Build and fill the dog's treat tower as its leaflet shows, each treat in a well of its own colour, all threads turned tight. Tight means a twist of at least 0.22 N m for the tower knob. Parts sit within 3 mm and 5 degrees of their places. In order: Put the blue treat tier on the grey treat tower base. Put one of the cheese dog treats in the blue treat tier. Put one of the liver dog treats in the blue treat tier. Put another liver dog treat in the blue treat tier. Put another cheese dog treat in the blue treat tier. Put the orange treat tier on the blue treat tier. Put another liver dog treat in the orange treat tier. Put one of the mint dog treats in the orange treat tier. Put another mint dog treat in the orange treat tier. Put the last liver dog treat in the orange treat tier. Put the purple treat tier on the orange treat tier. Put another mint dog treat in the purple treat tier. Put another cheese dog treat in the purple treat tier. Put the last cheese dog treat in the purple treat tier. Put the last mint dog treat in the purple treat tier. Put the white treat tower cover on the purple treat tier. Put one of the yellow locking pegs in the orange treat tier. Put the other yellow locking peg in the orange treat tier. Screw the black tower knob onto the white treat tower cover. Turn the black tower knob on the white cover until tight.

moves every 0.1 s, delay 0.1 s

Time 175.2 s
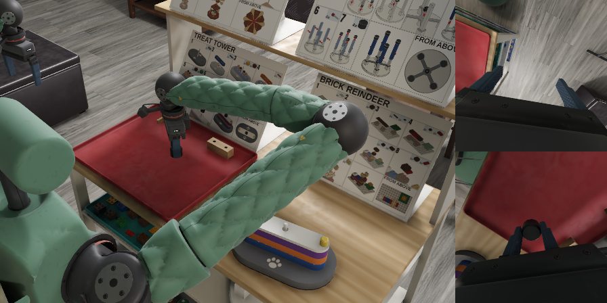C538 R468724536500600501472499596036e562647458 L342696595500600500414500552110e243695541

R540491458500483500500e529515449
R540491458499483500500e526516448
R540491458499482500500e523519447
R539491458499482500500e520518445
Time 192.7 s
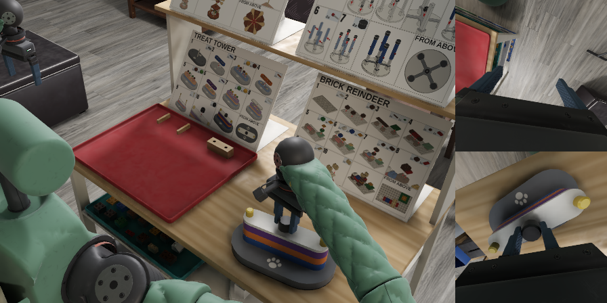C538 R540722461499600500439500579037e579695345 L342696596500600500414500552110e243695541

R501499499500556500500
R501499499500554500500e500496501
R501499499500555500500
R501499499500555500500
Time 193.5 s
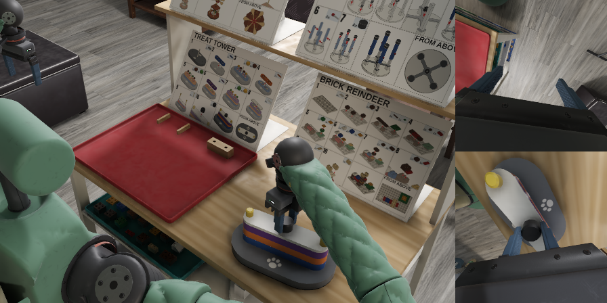C538 R540722462500600501583500556037e579694345 L342696596500600500414500552110e243695541

R501499498500556500500e500496503
R501499498500555500500
R501499498500555500500
R500499498500556500500
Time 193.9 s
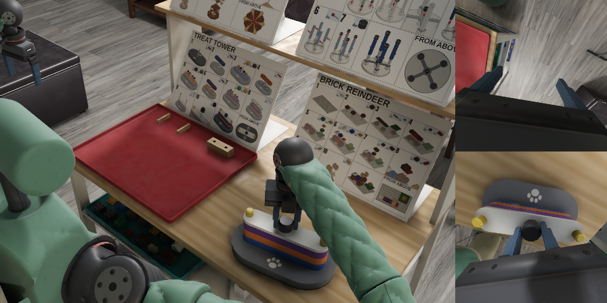C538 R540723462500600500598500478037e579694345 L342696596500600500414500552110e243695541

R500499498500555500500
R500499498500554500500
R500499498500556500500e500495502
R500499498500555500500
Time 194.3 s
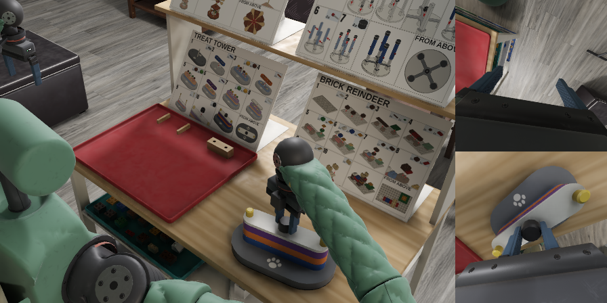C538 R540723462501600500551500414037e579694345 L343696596500600500414500552110e243695541

R500499498500554500500
R500499498500555500500
R500499498500556500500
R500499499500556500500
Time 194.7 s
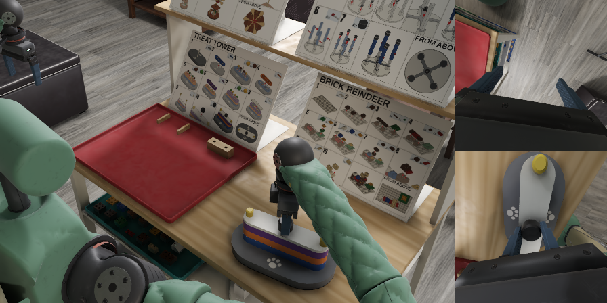C538 R540723462500600500473500404037e579694345 L343696596500600500414500552110e243695541

R500499499500551500510
R500499499500533500509
R500499499500512500500
hold
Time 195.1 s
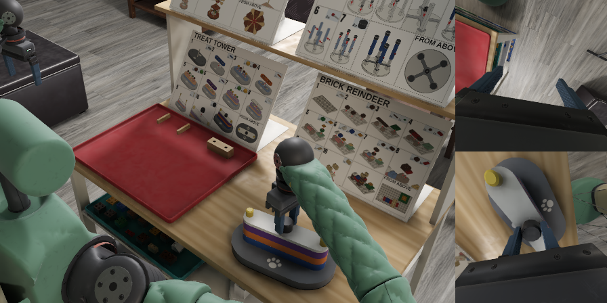C538 R540723461500600499424500436046e579694345 L343696596500600500414500552110e243695541

R500499499500496500500
R500499499500478500500
R500499499500460500500e500495503
R499499499500450500500
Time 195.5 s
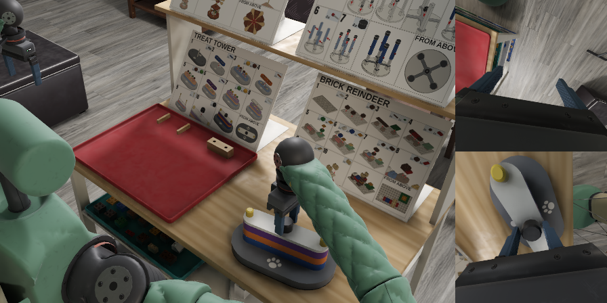C538 R540723462500600499439499421046e579694345 L343696596500600500414500552110e243695541

R499498499501449500500
R500499499500448500500
R501499499500448500500
R500499499500448500500
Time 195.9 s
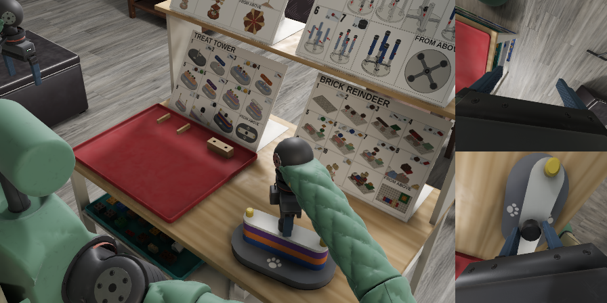C538 R540723462500600499510499400046e579694345 L343696595500600500414500552110e243695541

R500500499500449500500
R500499499500449500500e501498501
R500499499500448500500
R499498499500448500500
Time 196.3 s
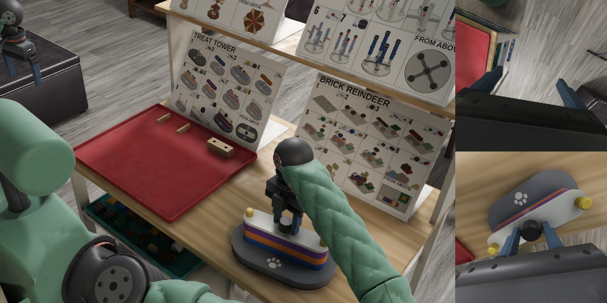C538 R540723462501600500576499435046e579694345 L343696596500600500414500552110e243695541

R499499499500449501500
R500499499500449501500
R500499499500448500500
R500499499501447500500e499496501
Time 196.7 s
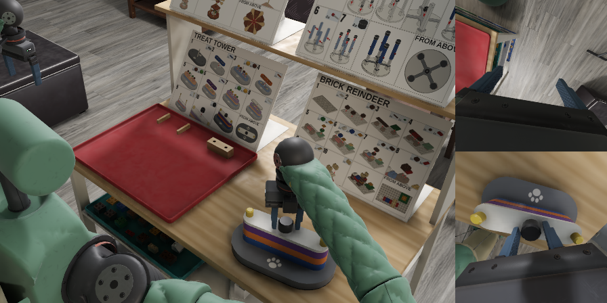C538 R540723462500600500600500506046e579694345 L343696596500600500414500552110e243695541

R500499499501448500500
R500498498500446500500
R500500498500451500500
R500500499500469500500
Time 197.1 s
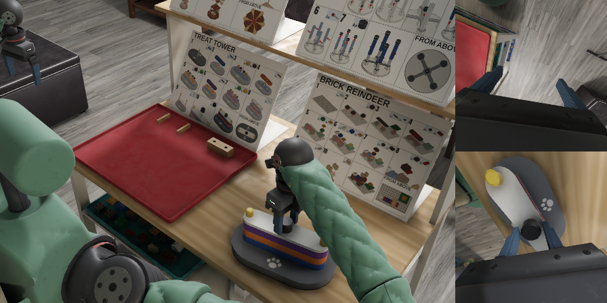C538 R540723461500600500568500573046e579694345 L342696595500600500414500552110e243695541

R500499499500489500500
hold
R500499499500500500479
hold
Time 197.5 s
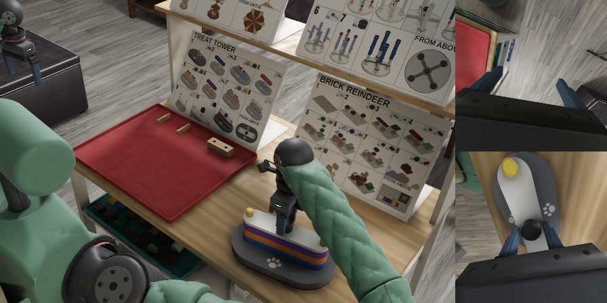C538 R540723462500600500554500584046e579694345 L343696596500600500414500552110e243695541

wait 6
R499499499
hold
hold
R499499499500521500500
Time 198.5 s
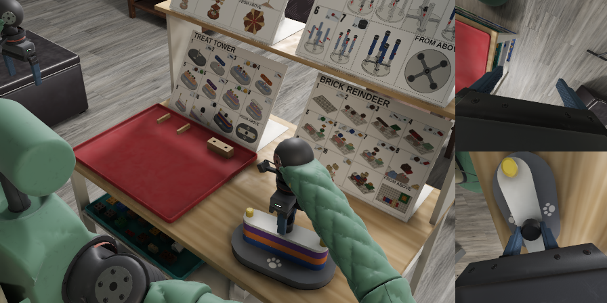C538 R540723462500600500554500584036e579694345 L343696596500600500414500552110e243695541

R499499499500542500500
R499499499500550500500
R499499500500552500500
R499500500500551500500
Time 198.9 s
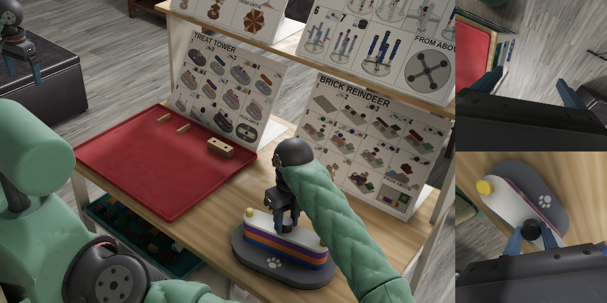C538 R540723461500600500591500541036e579694345 L343696595500600500414500552110e243695541

R500500500500550500500e501497502
R500500500500552500500
R500500500500551500500
R500500500501551500500
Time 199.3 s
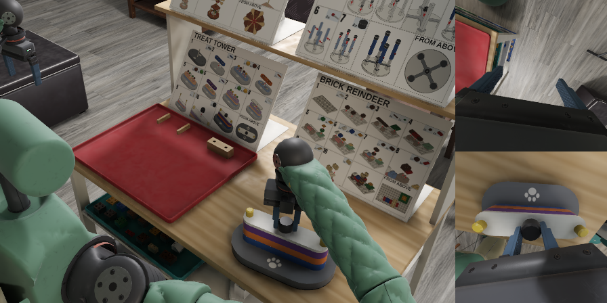C538 R540723461500600500595500469036e579694345 L342696595500600500414500552110e243695541

R500500500500549500500
R500500499500537500500
R500499500500522500500e501496500
R500499499500515500500
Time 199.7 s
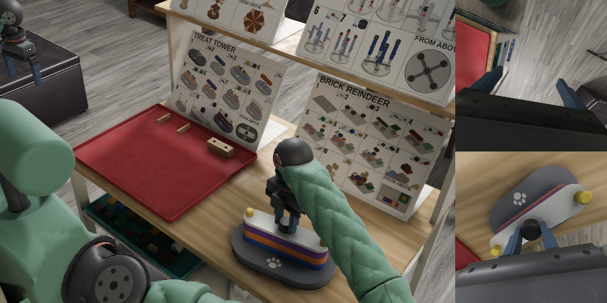C538 R540723461500600500560500420036e579694345 L343696596500600500414500552110e243695542

R500499499500514500500
R500500499500514500500
R500500499500514500500
R500500499500514499500
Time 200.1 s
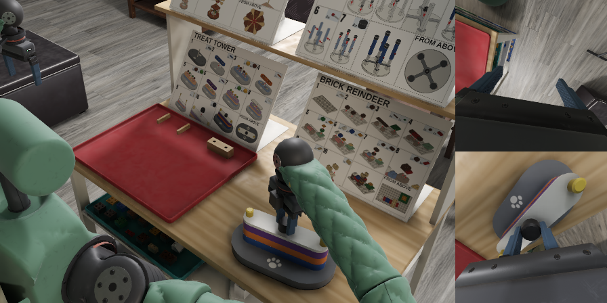C538 R540723462500600500542500409036e579694345 L343696596500600500414500552110e243695541

R500500499500515499500
R501500499500514500500
R501500499500514500500
R501500499500514500500
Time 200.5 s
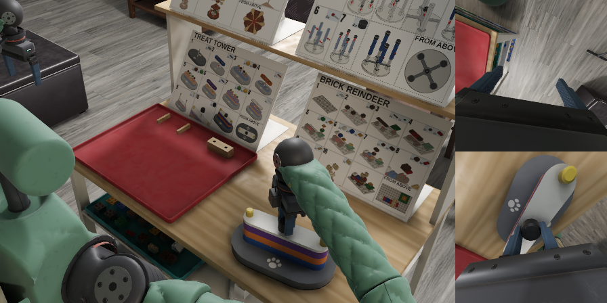C538 R540723462500600500522500402036e579694345 L342696596500600500414500552110e243695541

R501500499500514500500
R501500499500514500500
R501500499500514499500
R501500499500514499500
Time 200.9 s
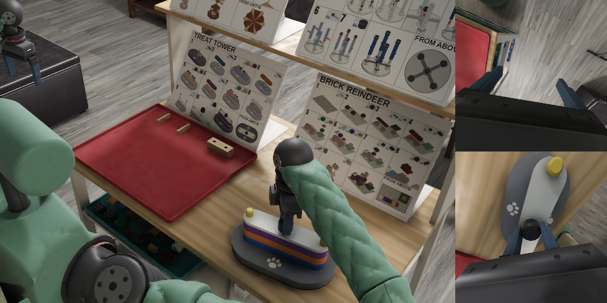C538 R540723462500600500501500400036e579694345 L342696596500600500414500552110e243695541

R500500499500514500500
R500500499500514500500
R501500499500514500500
R501500499500514500500
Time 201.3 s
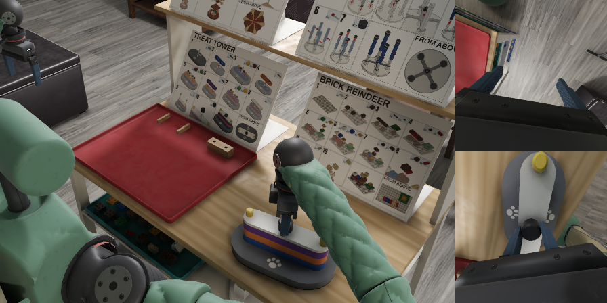C538 R540723462500600500481500402036e579694345 L343696596500600500414500552110e243695541

R501500499500515500500
R500500499500514500500
R500500499500514500500
R500500499500514500500
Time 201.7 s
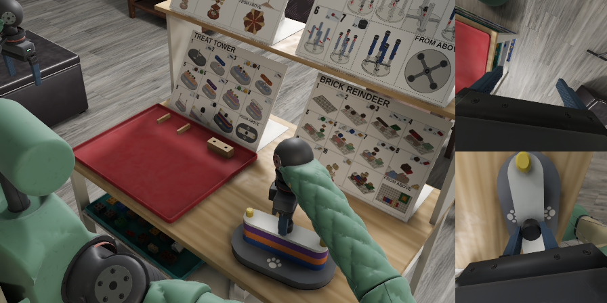C538 R540723462500600500460500408036e579694345 L343696596500600500414500552110e243695541

R500500499500514500500e500495501
R500500498500514500500
R500500498500514500500
R500500498500514499500
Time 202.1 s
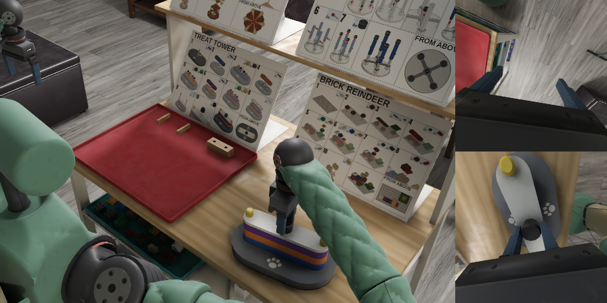C538 R540723462500600500442500418036e579693345 L343696596500600500414500552110e243695541

R500500499500514500500
R500500499500514500500
R500500498500513500500
R500500498500508500500
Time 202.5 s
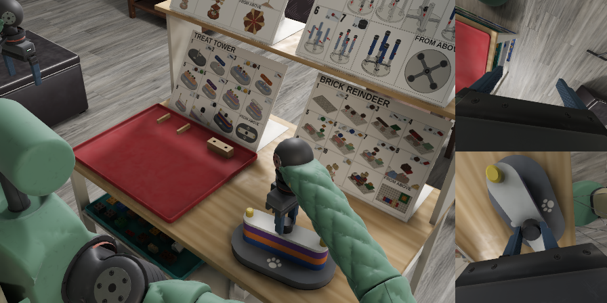C538 R540723462500600500427500432036e579693345 L343696596500600500414500552110e243695541

hold
hold
R500499499
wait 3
R500499498500500500510
hold
hold
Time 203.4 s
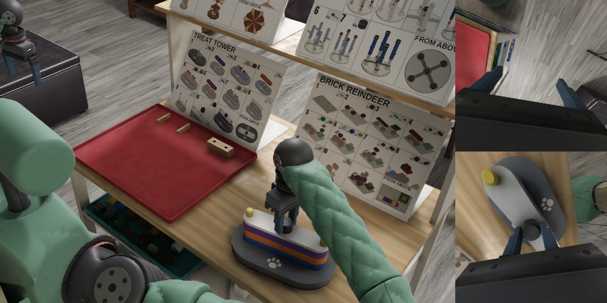C538 R540723462500600500423500436036e579693345 L343696596500600500414500552110e243695541

R500499499
R500499499500499500500
R500499499500483500500
R500500499500464500500
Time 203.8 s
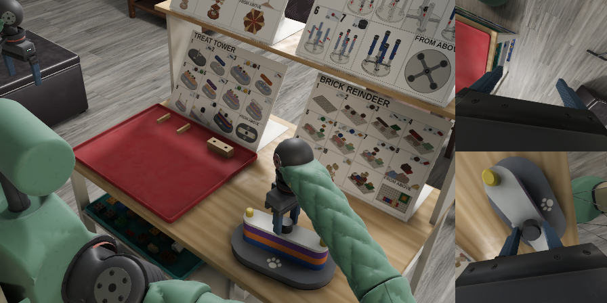C538 R540723462500600500424500435046e579693345 L343696595500600500414500552110e243695541

R500500499500452500500
R500500499500449500500
R500499499500449500500
R500499499500449500500
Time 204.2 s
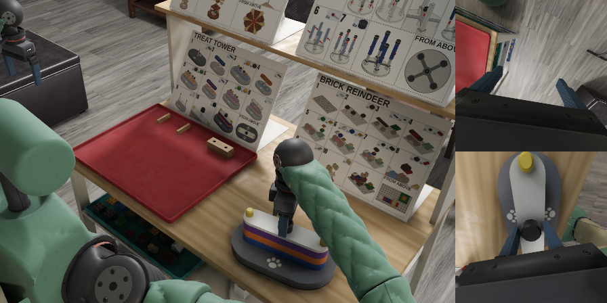C538 R540723462500600499475499403046e579694345 L343696596500600500414500552110e243695541

R500499499501450500500e499496501
R500499499501450500500
R500498499500449500500
R500499498500449500500
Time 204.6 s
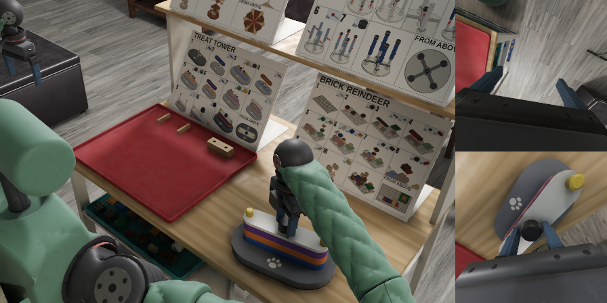C538 R540723462500600500547500412046e579694345 L343696596500600500414500552110e243695541

R500499499500449500500
R500499499500450500500
R500499499500450500500
R500499499500450500500
